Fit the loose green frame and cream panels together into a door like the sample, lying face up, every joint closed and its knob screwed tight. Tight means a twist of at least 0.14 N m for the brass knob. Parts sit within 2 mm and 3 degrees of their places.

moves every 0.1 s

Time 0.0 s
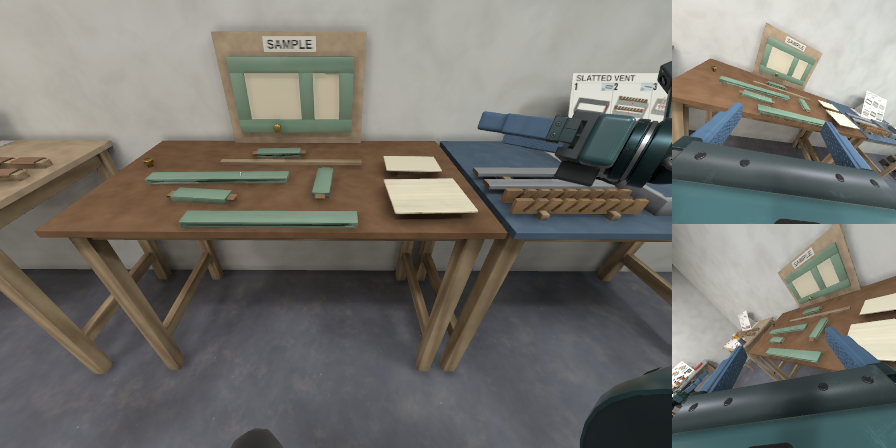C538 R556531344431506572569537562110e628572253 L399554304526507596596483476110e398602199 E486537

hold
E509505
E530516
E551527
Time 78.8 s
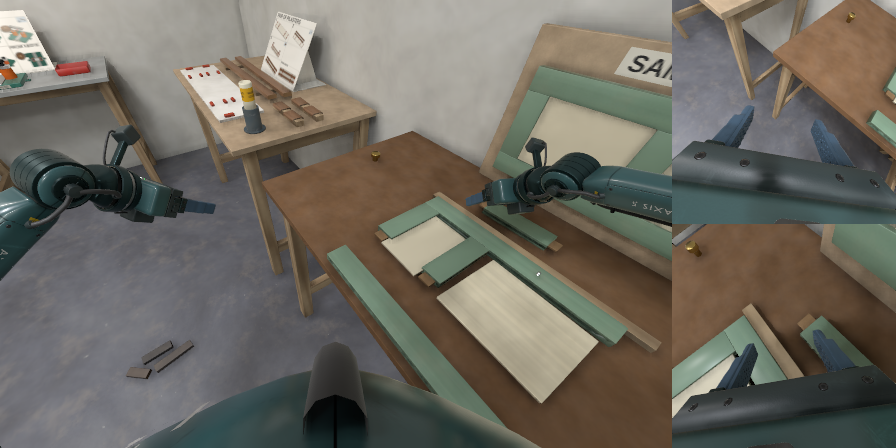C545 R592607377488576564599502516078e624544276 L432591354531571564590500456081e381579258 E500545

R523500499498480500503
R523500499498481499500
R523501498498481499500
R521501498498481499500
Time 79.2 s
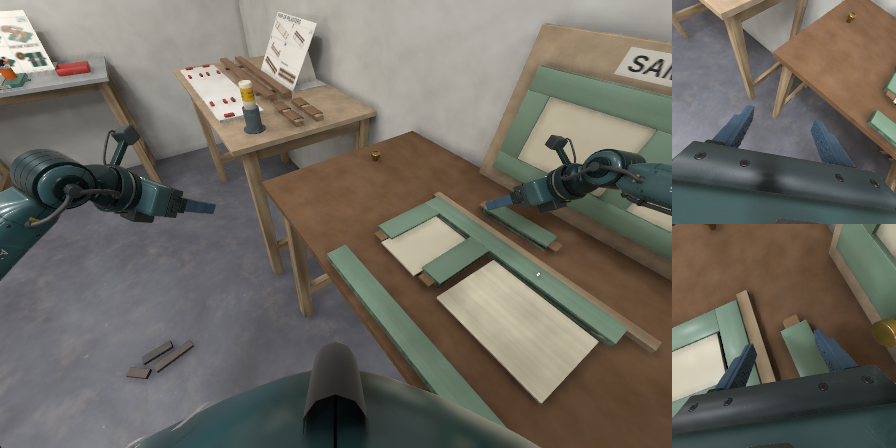C545 R602607377472578556591502542081e625546273 L432591354531571564590500456081e381579258 E500545

R518505498499482500503
R514510498500486500500
R510512498500491500500
hold
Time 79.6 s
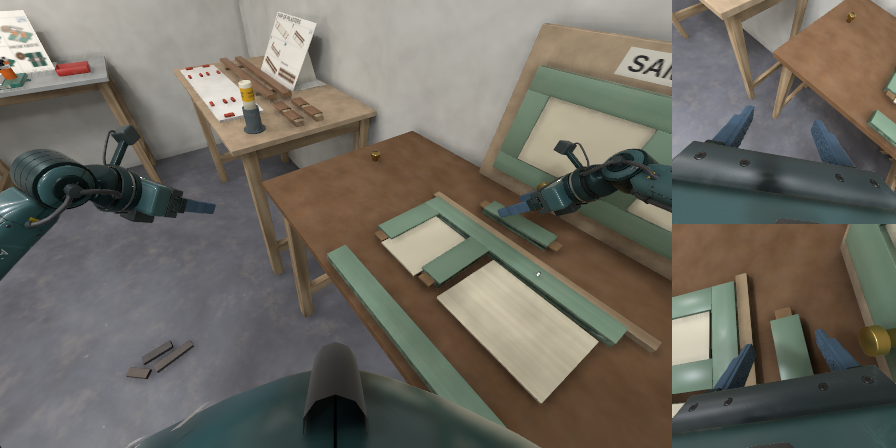C545 R608611376463579549582503557084e623550276 L432591354531571564590500456081e381579258 E500545

R501502500500499499500
hold
hold
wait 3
R501499500
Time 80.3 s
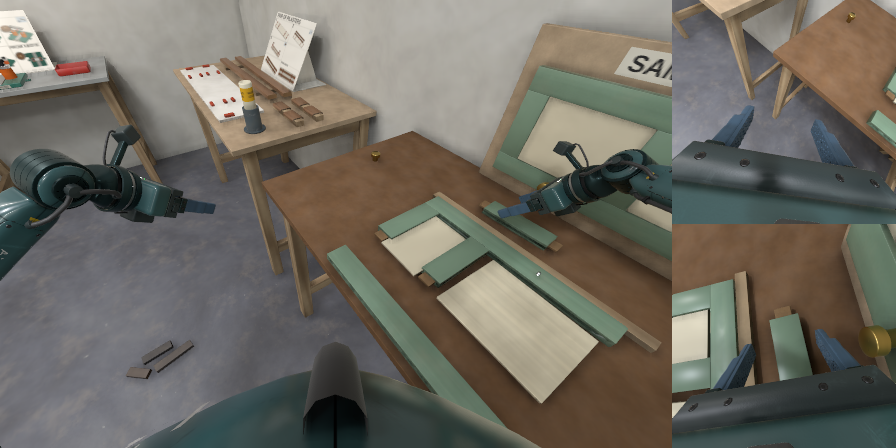C545 R608611376463579549582502558084e623550276 L432591354531571564590500456081e381579258 E500545

hold
R501500500
hold
hold
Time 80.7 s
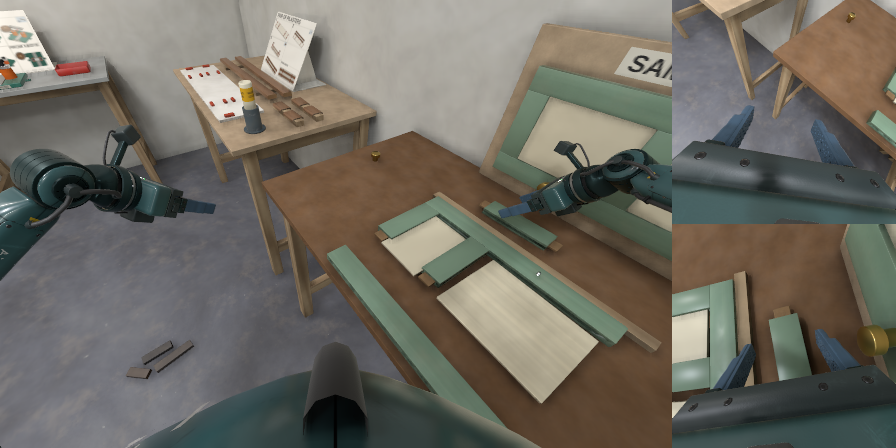C545 R608611376463579549582502558084e623550276 L432591354531571564590500456081e381579258 E500545

R500507502500499499487
R501514503500499498480
R501516503500499499500
R501513501
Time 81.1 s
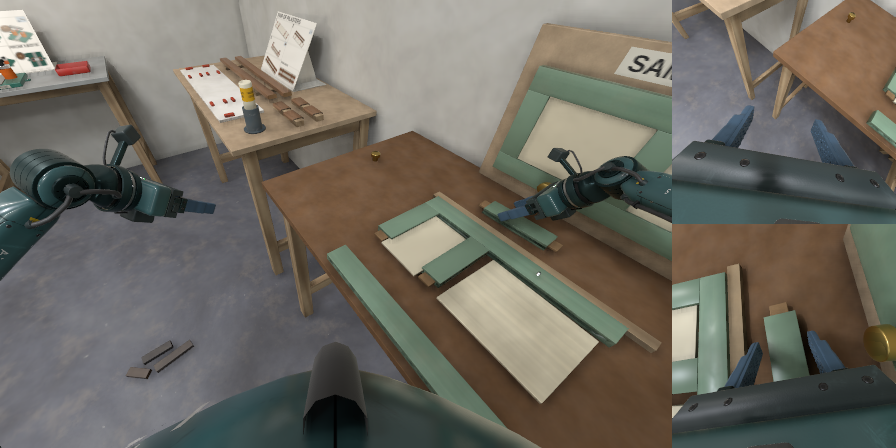C545 R608616377463579549581501559064e622552278 L432591354531571564590500456081e381579258 E500545

R500507500
hold
hold
R500500500500500500475
hold
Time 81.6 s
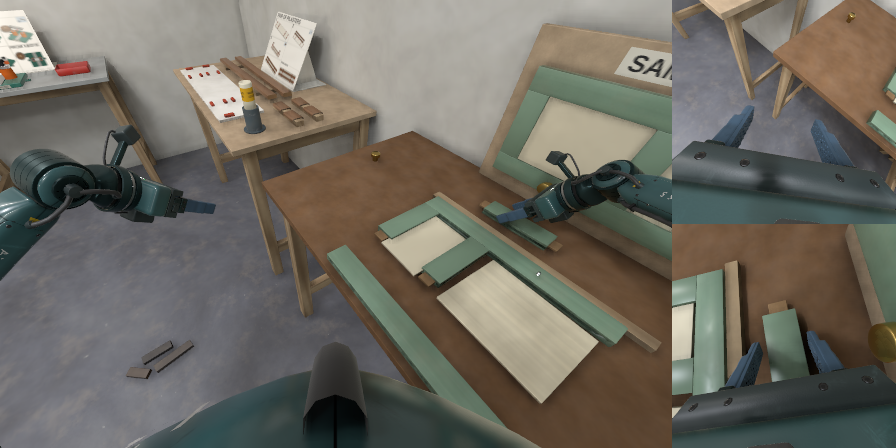C545 R608617377463579549581501559059e621553278 L432591354531571564590500456081e381579258 E500545

hold
hold
hold
hold
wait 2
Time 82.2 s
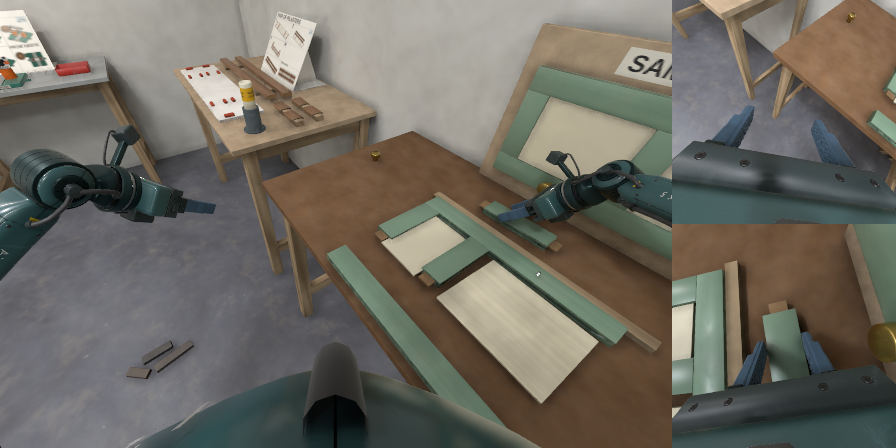C545 R608617377463579549581501559049e621553278 L432591354531571564590500456081e381579258 E500545

R500482500
R500463500
R500453500
R500458500
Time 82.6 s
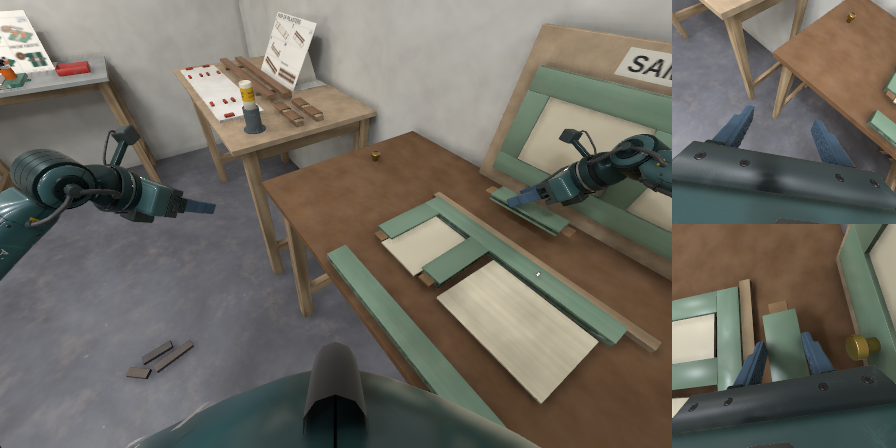C545 R608602377464579549581501559049e623548276 L432591354531571564590500456081e382579258 E500545

R500473501
hold
hold
hold
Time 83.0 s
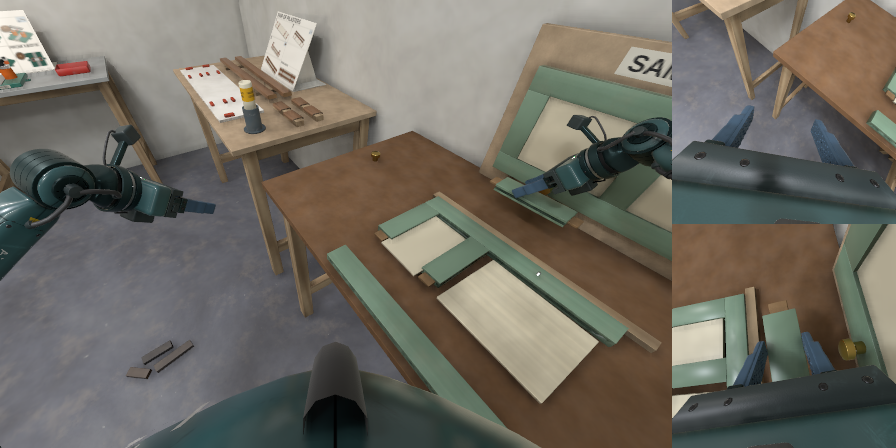C545 R608598377464579549581501559049e624546276 L432591354531571564590500456081e381579258 E500545

hold
B500500499
B499501495
B496502487
B493503477
